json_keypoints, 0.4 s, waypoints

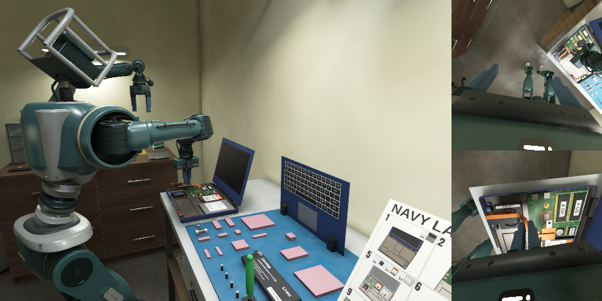R 511 -26 66, 0 0 -100, 93 -38 0, 7. L 472 250 406, 0 0 -100, 0 -100 0, 110. Base. Camera -335 -930 490, 77 60 -21, 62 -79 -1
{"right": {"points": [510.9, -25.5, 186.3, 498.6, -20.8, 66.3, 523.3, -30.8, 66.3]}, "left": {"points": [471.7, 249.7, 526.5, 471.8, 184.8, 406.5, 471.7, 314.8, 406.5]}, "base": [0.0, 0.0, 0.000]}

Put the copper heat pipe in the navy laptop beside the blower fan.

{"right": {"points": [523.2, -8.0, 172.7, 514.0, -5.1, 52.7, 532.5, -12.7, 52.8]}, "left": {"points": [471.9, 249.7, 525.5, 472.0, 184.6, 405.5, 471.8, 314.6, 405.5]}, "base": [-0.1, -0.4, 0.000]}
